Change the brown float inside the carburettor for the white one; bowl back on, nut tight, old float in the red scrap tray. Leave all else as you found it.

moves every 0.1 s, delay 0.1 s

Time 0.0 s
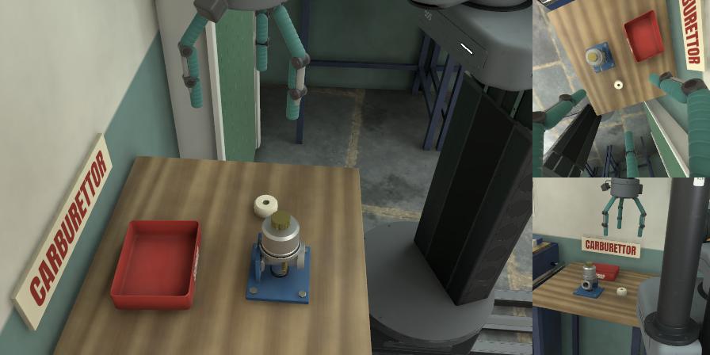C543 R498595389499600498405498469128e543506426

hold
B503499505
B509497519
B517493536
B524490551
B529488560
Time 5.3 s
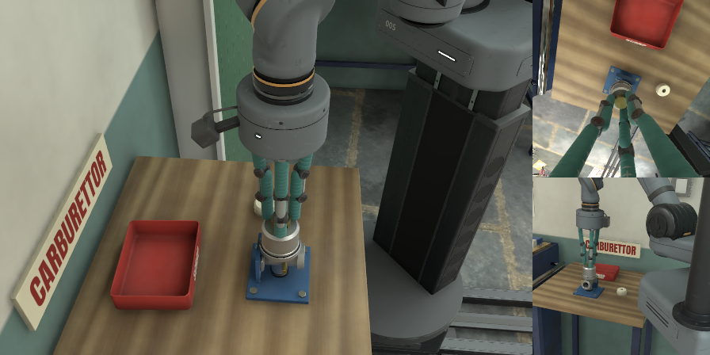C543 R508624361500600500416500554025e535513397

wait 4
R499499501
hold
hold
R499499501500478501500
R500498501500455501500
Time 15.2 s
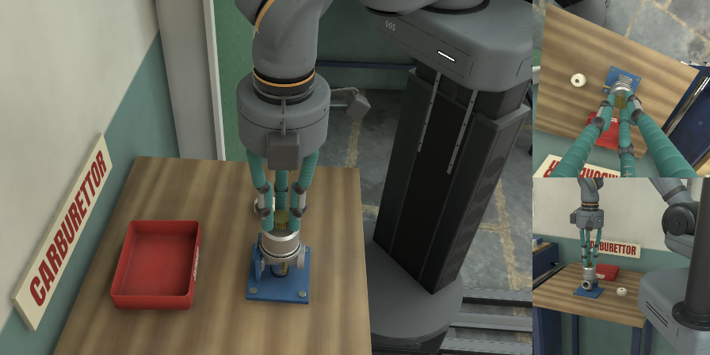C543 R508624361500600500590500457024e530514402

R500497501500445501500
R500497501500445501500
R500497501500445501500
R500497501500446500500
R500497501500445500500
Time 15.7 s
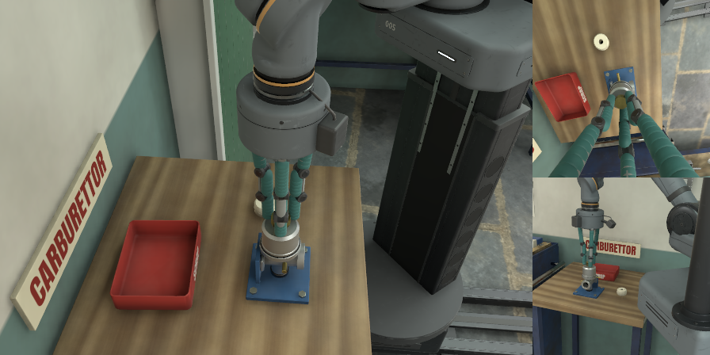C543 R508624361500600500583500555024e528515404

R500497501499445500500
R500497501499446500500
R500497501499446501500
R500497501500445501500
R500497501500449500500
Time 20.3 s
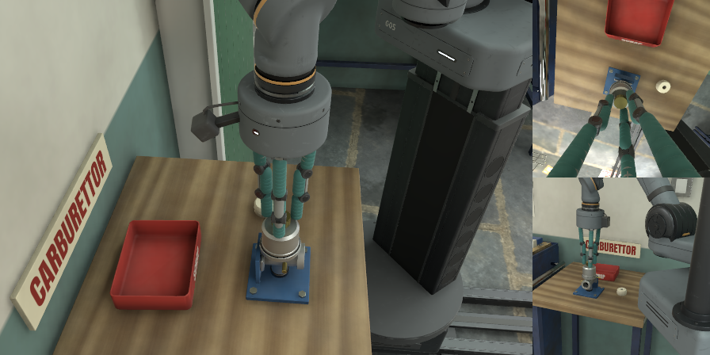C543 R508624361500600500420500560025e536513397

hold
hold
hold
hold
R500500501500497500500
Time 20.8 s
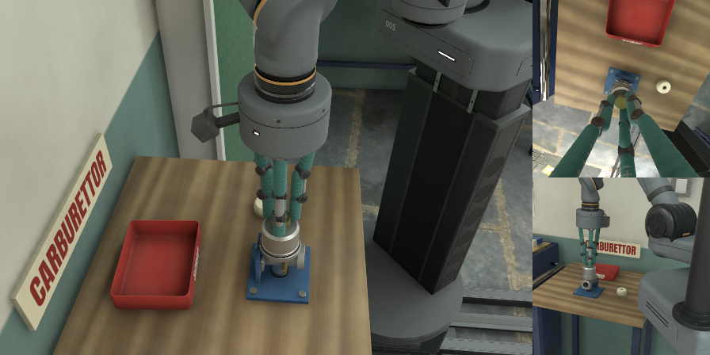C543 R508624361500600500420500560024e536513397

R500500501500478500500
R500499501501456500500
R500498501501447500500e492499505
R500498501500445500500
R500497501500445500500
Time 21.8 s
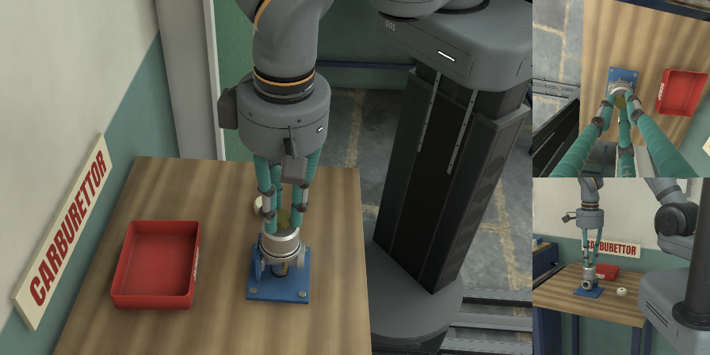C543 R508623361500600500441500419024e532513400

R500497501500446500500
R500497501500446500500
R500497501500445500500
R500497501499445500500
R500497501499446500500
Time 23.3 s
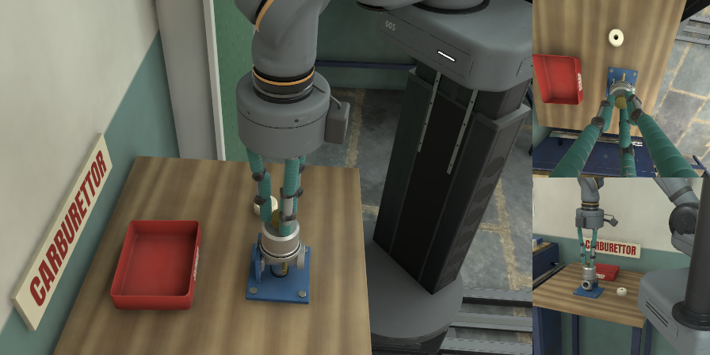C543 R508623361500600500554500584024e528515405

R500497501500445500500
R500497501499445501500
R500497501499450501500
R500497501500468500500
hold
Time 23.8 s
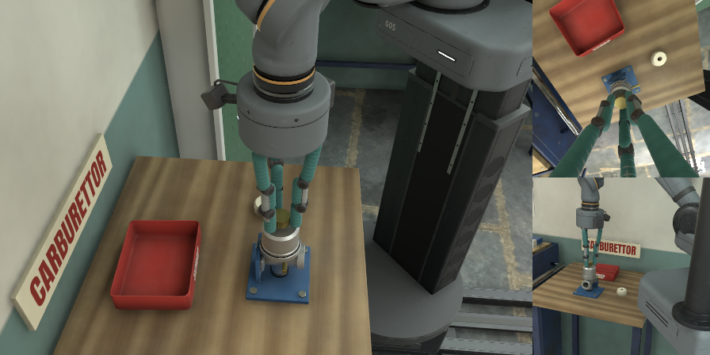C543 R508623361500600500466500594024e527516406

hold
hold
R500499501500500500510
R500500501500504500500
R500500501500523500500
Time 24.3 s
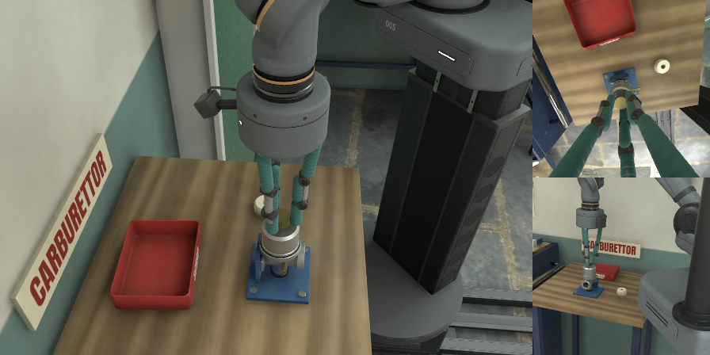C543 R507623361500600500458500591026e527516406

R500500500500544500500
R501500499500553500500
R501500500500554500500
R500500500500554499500
R500501500500555499500
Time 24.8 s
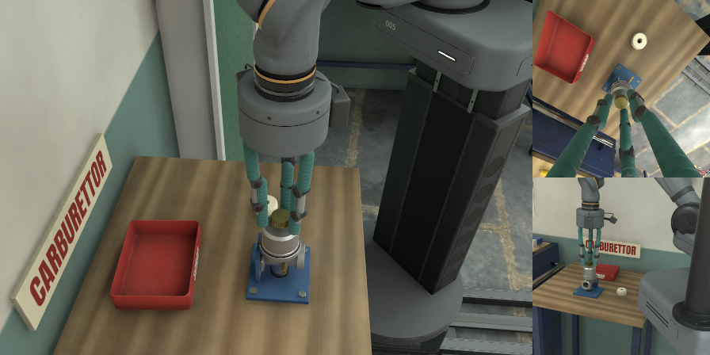C543 R508623361500600499550501587034e528515405

R500501500501554500500
R500500500501554500500
R500499500500555500500
R500500500500555500500
R500500500500554500500
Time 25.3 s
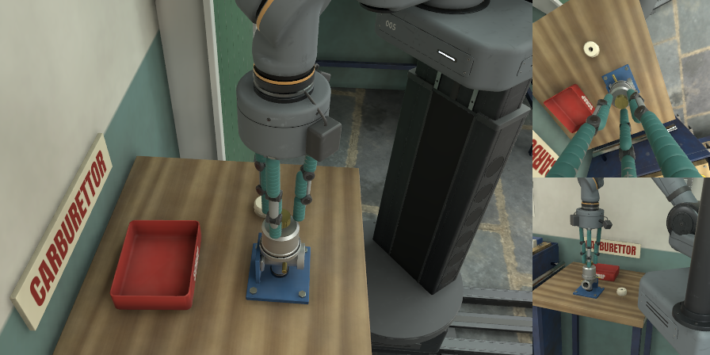C543 R507623361500600500600500502034e529514403

R500500500500554500500
R500500500500554500500
R500500501500555500500
R500500500500555500500
R500500500500555500500
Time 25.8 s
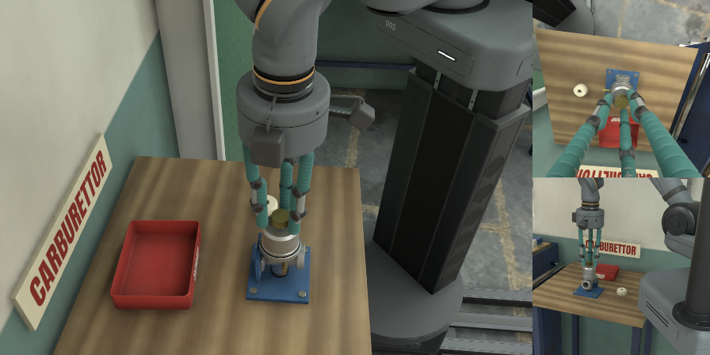C543 R507623361500600500561500421034e530513402

R500500500500555500500
R500500500500555500500
R500500500500554500500
R500500500500554500500
R500500500500555500500
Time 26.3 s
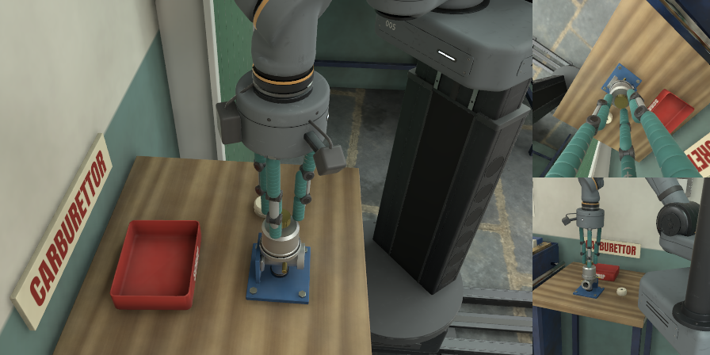C543 R507623361500600500453500412034e531513400

R500499500500554500500
R500499500500554500500
R500500500500554500500
R500500500500554500500
R500500500501555500500
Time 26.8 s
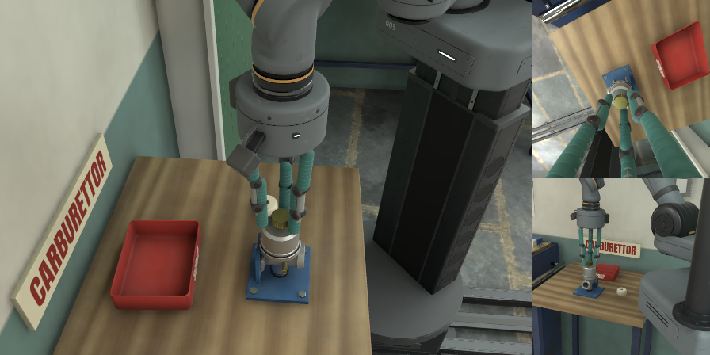C543 R507623361500600499401500485034e533512399

R501500500501554500500
R500500500500550500500
R500500500500531500500
R500500500500511500500
hold
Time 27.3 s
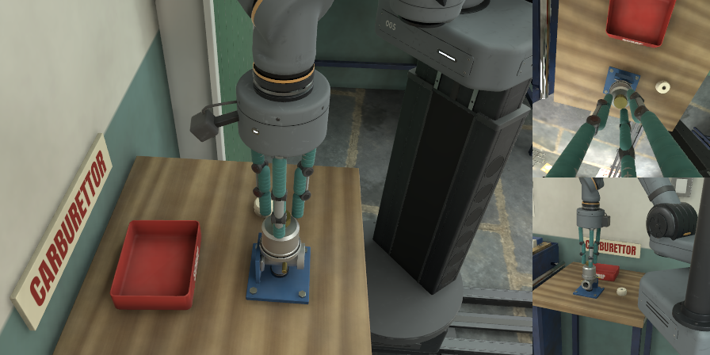C543 R508623361500600500420500560034e535512398

R500500500500500500466
hold
R500501500
hold
hold
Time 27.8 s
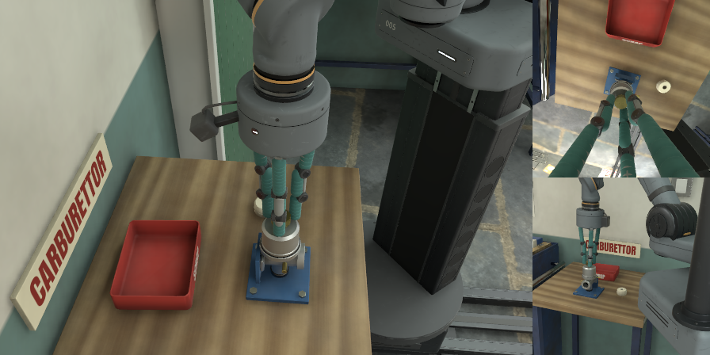C543 R508623361500600500420500560025e535512397

hold
hold
hold
R500501501501496500500
R500500501501477500500
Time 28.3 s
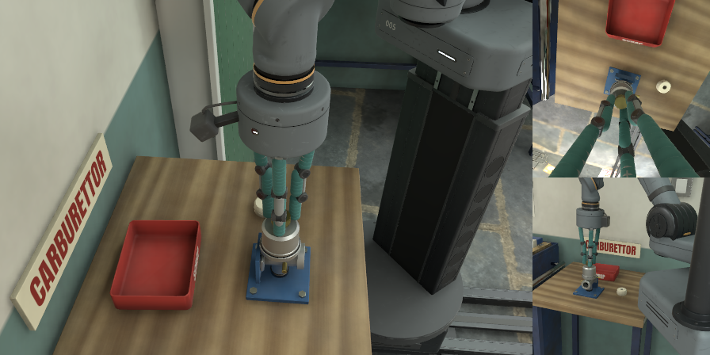C543 R508623361500600500420500560024e535512398

R500499501500456500500
R500498501500447500500
R500498501500446501500
R500498501500446501500
R500497501500445500500
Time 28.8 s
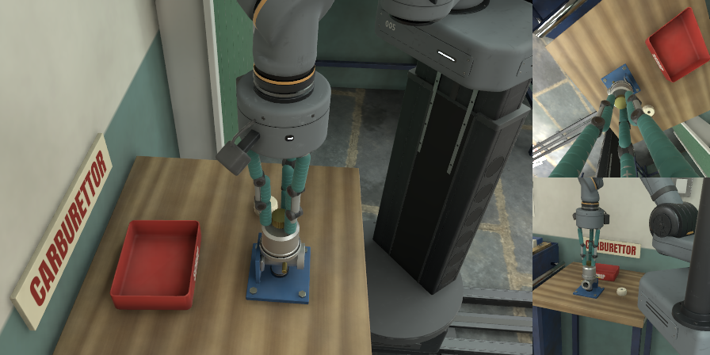C543 R508623361500600500402500480024e534512398

R500497501500445500500
R500497501500445500500
R500497501500444500500
R500497501500445500500
R500497501500445500500
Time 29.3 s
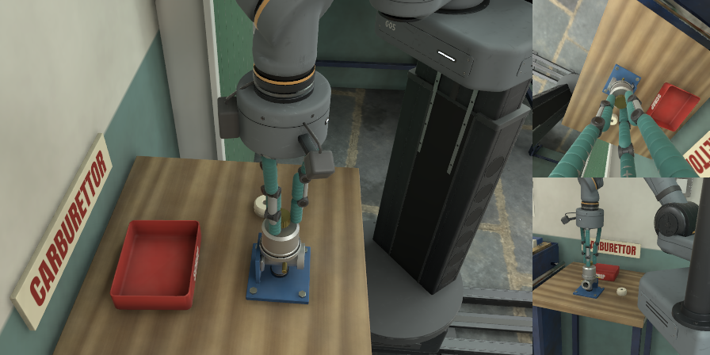C543 R508623361500600500468500405024e532512400

R500497501500445500500
R500497501500445500500
R500497501499445500500
R500497501499445500500
R500497501500445501500
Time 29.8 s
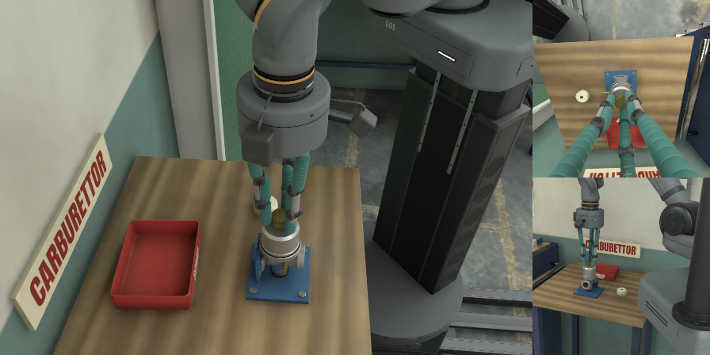C543 R508623361500600500573500432024e530513402

R500497501500446501500
R500497501500446500500
R500497501500446500500
R500497501500445501500
R500497501500445501500
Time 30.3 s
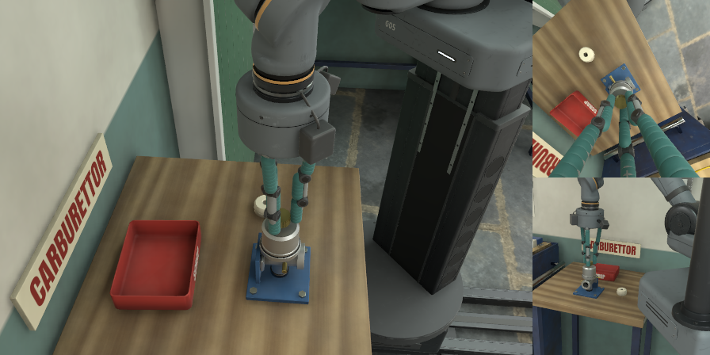C543 R508623361500600500596500528024e529514403

R500497501500446500500
R500497501500446500500
R500497501499446500500
R500497501499445500500
R500497501500445500500
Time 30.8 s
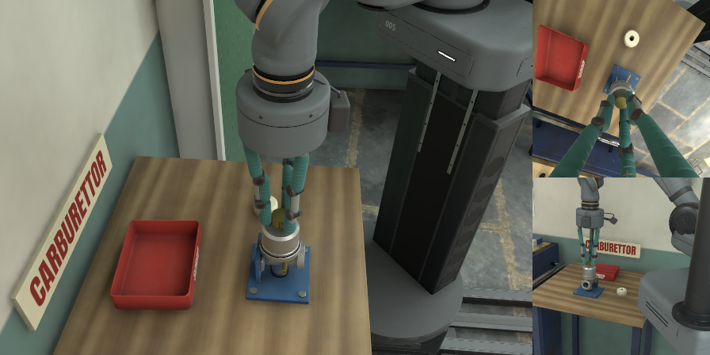C543 R508623361500600500525500597024e528515405

R500497501500446501500
R500497501499450501500
R500497501499468500500
R500498501500489500500
hold
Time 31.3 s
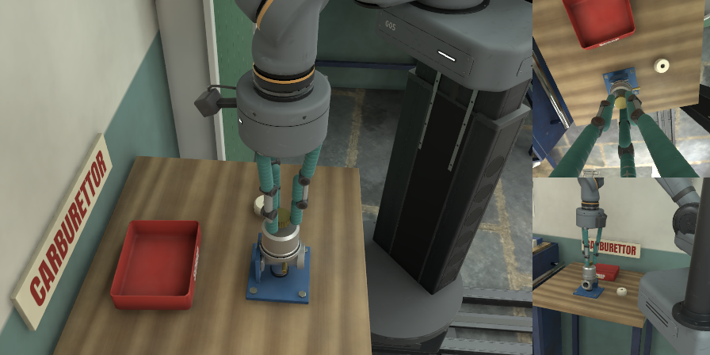C543 R508623361500600500457500590024e527516406

hold
R500499501500501500510
R500500501500504500500
R500500501500523500500
R500501499500544500500
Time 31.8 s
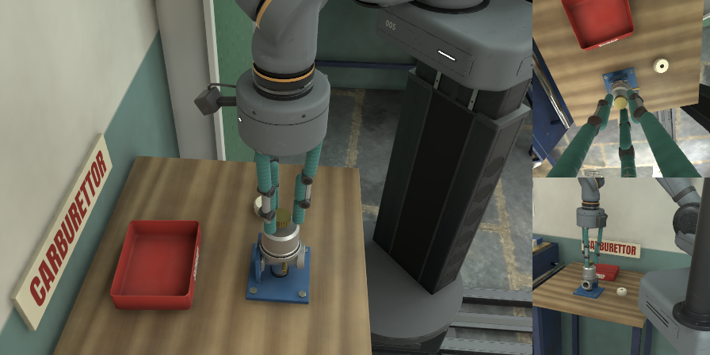C543 R507623361500600500463500593034e527515406

R500501499500554500500
R501500500500555500500
R500500501500556500500
R500500500500555499500
R500500499500554499500
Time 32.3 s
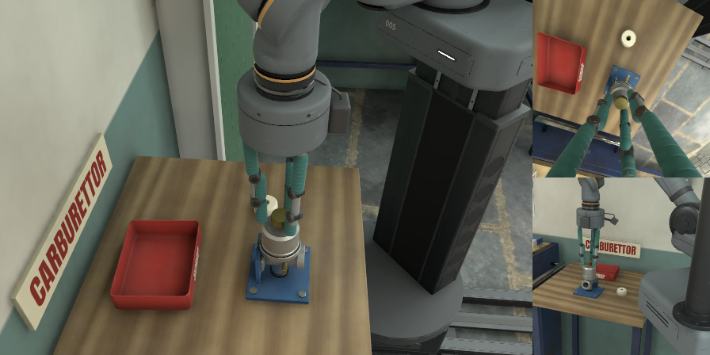C543 R507623361500600500567500574034e528514404

R500500500500555500500
R500500500500555500500
R501500500500555500500
R500500500500555500500
R500500500500555500500
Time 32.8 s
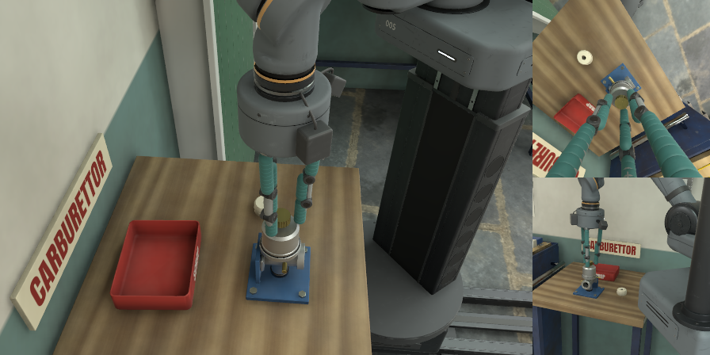C543 R508623361500600500598500479034e529513403

R500500500500555499500
R500500500500551499500
R500500500500532500500
R500500500500511500500
hold
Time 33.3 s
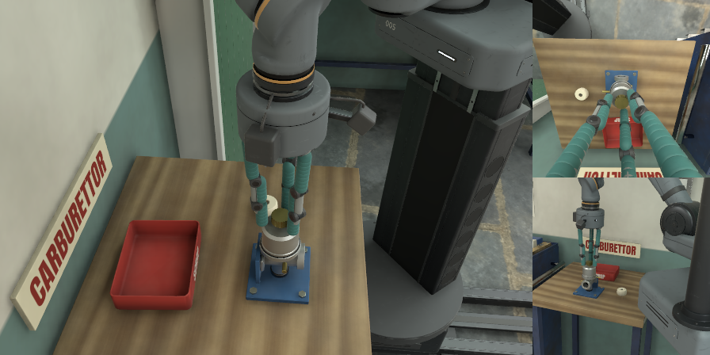C543 R508623361500600500561500421034e530513402

R499499500500500500466
R500500500
hold
hold
hold
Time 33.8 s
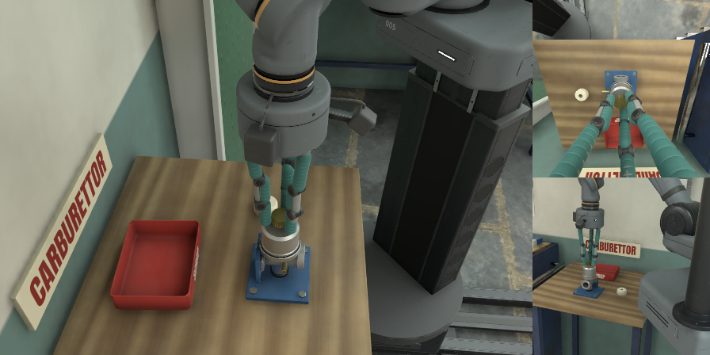C543 R508623361500600500560500420025e530513402

hold
hold
hold
R500500501500496500500
R500499501500477500500
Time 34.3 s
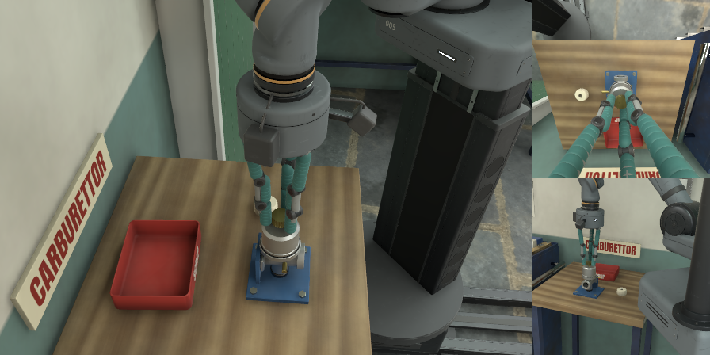C543 R508623361500600500562500422024e530513402

R500499501500456500500
R500498501500446501500
R500497501500445501500
R500497501500445500500
R500497501500445500500
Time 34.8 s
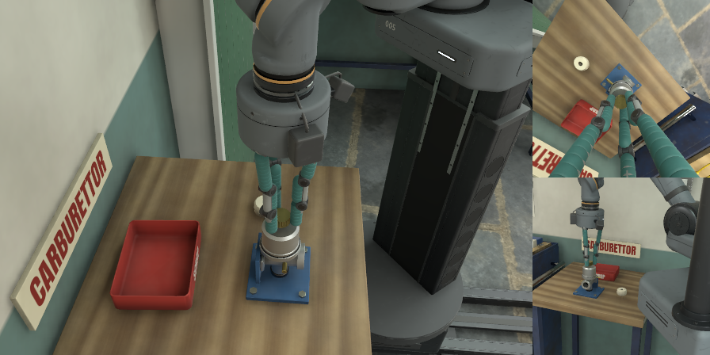C543 R508623361500600500600500494024e529514403

R500497501500444501500
R500497501500444501500
R500497501500445500500
R500497501500445500500
R500497501499445501500
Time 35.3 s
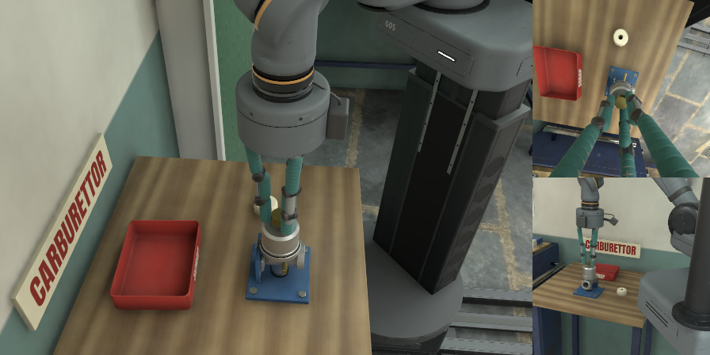C543 R508623361500600500545499589024e528515404

R500497501499445501500
R500498501500445500500
R500500500501449500500
R500501499500467500500
hold
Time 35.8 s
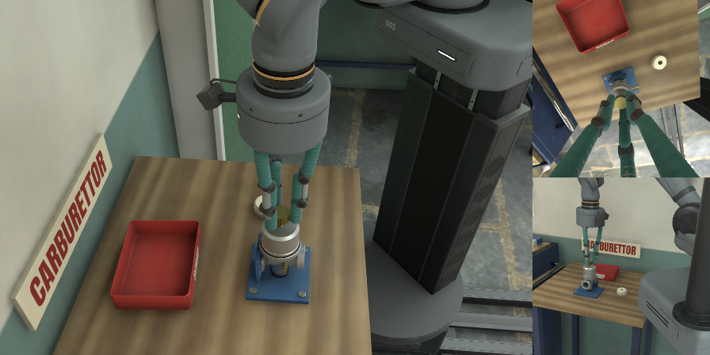C543 R507622361500600500458500591024e527515406

hold
hold
R501492499
R503485496
R509488485
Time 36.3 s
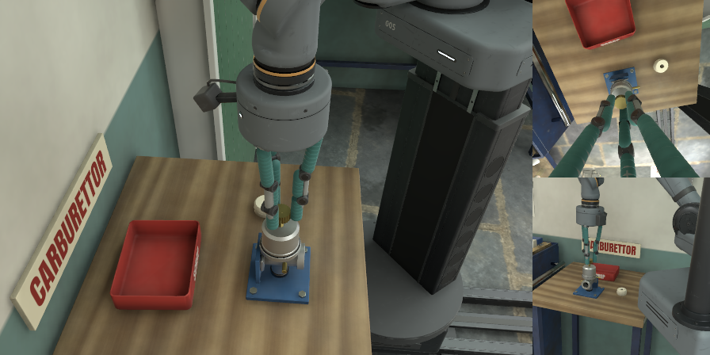C543 R508619360500600500457500590024e528514406

R515498472
R520512463
R522523459
R521532462
R518538467
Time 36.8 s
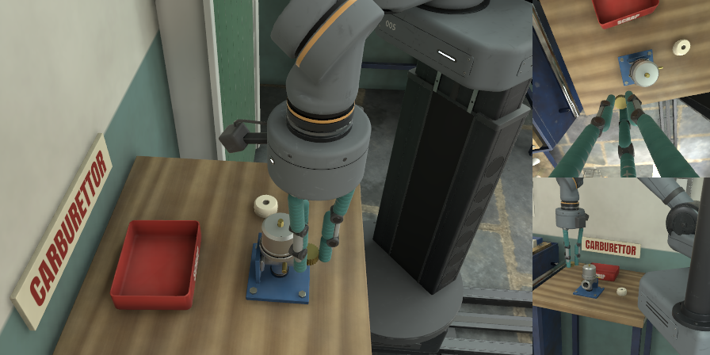C543 R517625344500600501457499591024e532521394

R514543474
R510546482
R505542490
R501533497
R500522500
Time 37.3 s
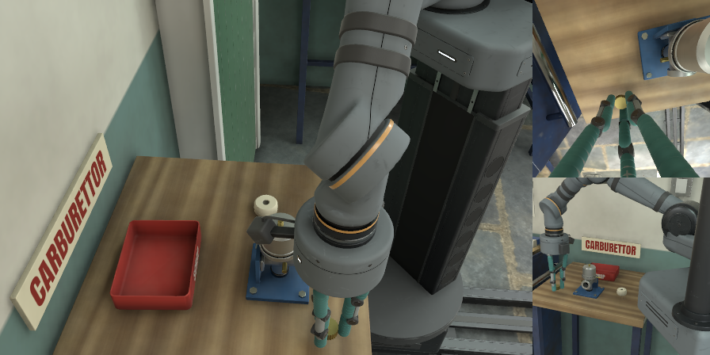C543 R522649333500600501458500591024e534540378

R499513501
R500506500
hold
hold
R500503500500500500512
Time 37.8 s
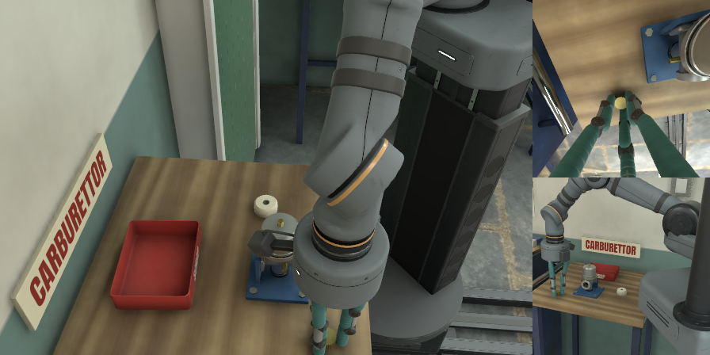C543 R522652333500600500458500591024e534542378

hold
hold
hold
hold
hold
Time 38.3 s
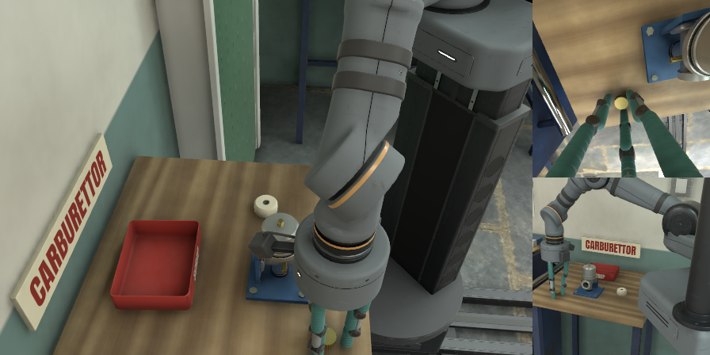C543 R522652333500600500458500591035e534542378

R499495500
R499486500
R499473500500500500532
R500462502
R498454506
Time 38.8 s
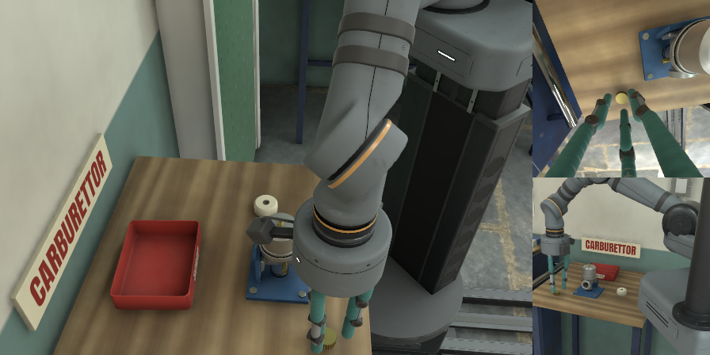C543 R522642333500600499458500591044e535535381

R494450511
R489452519
R483459530
R479471538
R475486544
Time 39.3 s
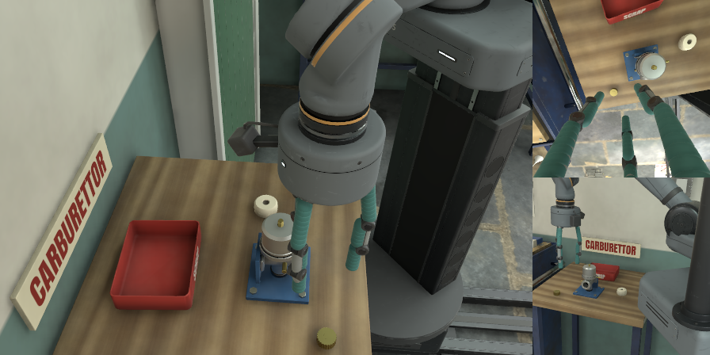C543 R517620344499600499458501591068e534521392

R477499541
R482509532
R488517521
R495522509
R499522502
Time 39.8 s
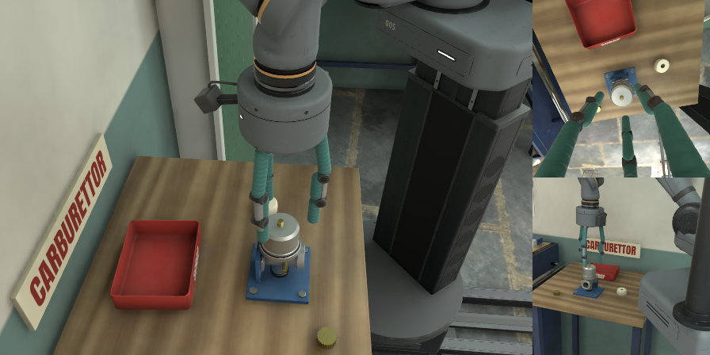C543 R508624361500600500457500590068e527516405

R500519500
R500512500
R500505501
hold
hold
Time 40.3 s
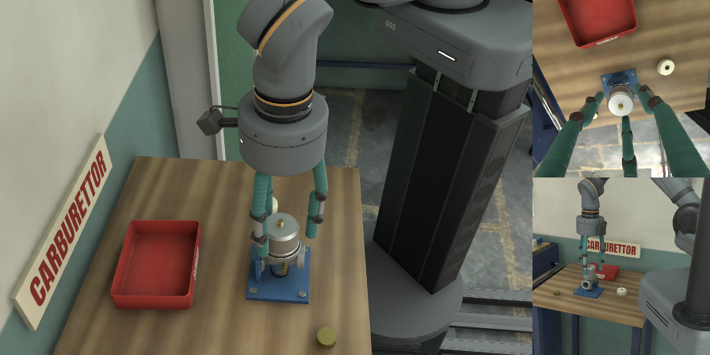C543 R507630361500600500458500591068e526518403

R500500499500500500479
hold
R500500500
hold
hold
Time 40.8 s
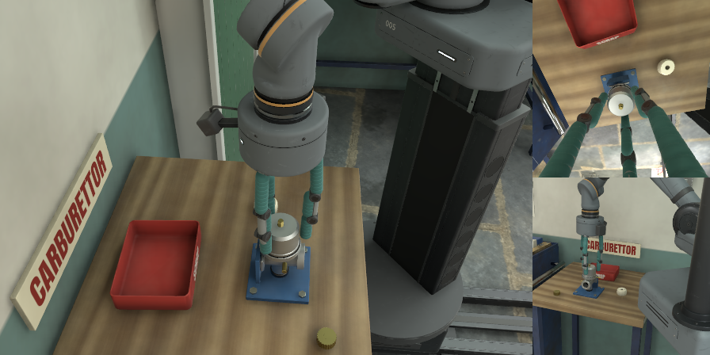C543 R508630361500600500458500591051e526518403

hold
hold
R500500500500500500495
hold
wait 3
R500490500
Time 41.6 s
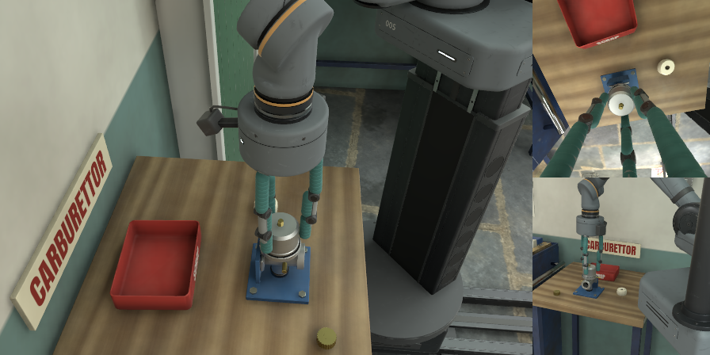C543 R508630361500600500458500591050e526518403

R500479500
R499472501498500501500
R496470504496501502500
R490475512491502503500
R483483519487503505500
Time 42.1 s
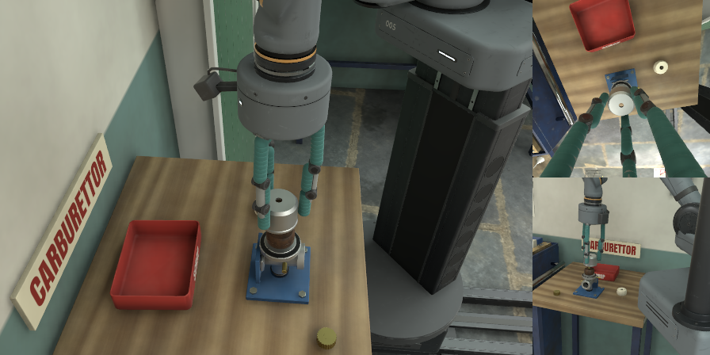C543 R506616363496600492459505591050e529510414

R477493525485504506500
R475501529486505507500
R473509533491506506500
R471516536496507504500
R470523536500508502500
